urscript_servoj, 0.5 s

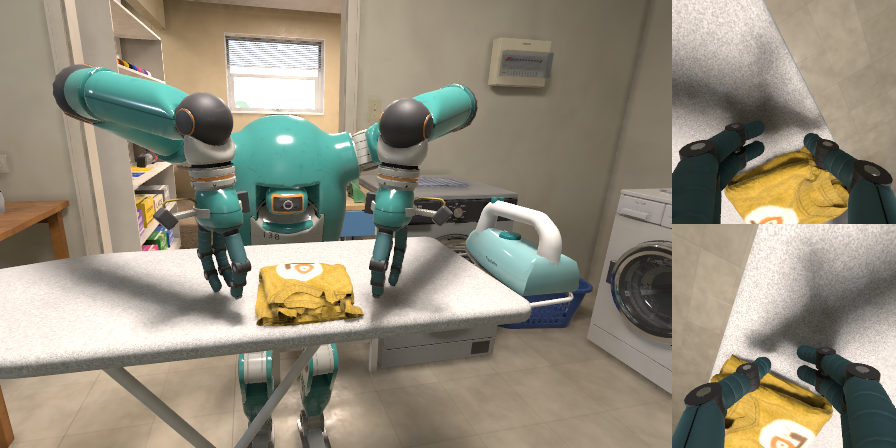R joints 136 58 -101 85 -64 77 21, 577 -131 922, 1 8 -100, -88 -48 -4, 26, tips 0 -22 146, 12 21 147, -12 21 147. L joints 135 50 -102 73 -61 78 12, 608 100 922, 1 -9 -100, 83 -55 5, 40, tips 0 29 146, 12 -28 147, -12 -28 147. Torso joints 368. Camera 1115 -94 1165, -94 22 -28, 22 98 2
servoj([2.3671, 1.0122, -1.7691, 1.4749, -1.1114, 1.3440, 0.3628]) # right
rq_move(203) # right
set_thumb([0.000, -0.022, 0.146]) # right
set_index([0.012, 0.021, 0.147]) # right
set_middle([-0.012, 0.021, 0.147]) # right
servoj([2.3605, 0.8686, -1.7811, 1.2693, -1.0632, 1.3577, 0.2154]) # left
rq_move(175) # left
set_thumb([0.000, 0.029, 0.146]) # left
set_index([0.012, -0.028, 0.147]) # left
set_middle([-0.012, -0.028, 0.147]) # left
set_torso([0.368])

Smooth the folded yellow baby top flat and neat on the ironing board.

servoj([2.3670, 0.9408, -1.8126, 1.4380, -1.1097, 1.3379, 0.6536]) # right
rq_move(202) # right
set_middle([-0.012, 0.022, 0.147]) # right
servoj([2.3653, 0.8091, -1.8293, 1.2522, -1.0614, 1.3385, 0.5313]) # left
